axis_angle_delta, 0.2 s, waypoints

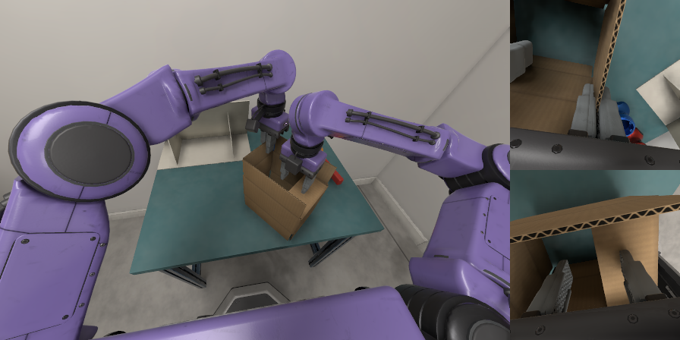R 393 -163 184, 0 -1 -100, -78 -63 1, 60. L 509 -105 215, 1 0 -100, 77 63 1, 7. Base. Head -8 50. Camera 126 -11 572, 64 -9 -77, -14 -99 0

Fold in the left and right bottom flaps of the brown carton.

right position: 0.0 0.0 -0.2; rotation: 0.50 -0.86 0.02 0.3; gripper: 6.0
left position: 0.0 0.0 0.0; rotation: 0.23 0.01 0.97 0.8; gripper: 4.4
base: 0.0 0.0 0.0
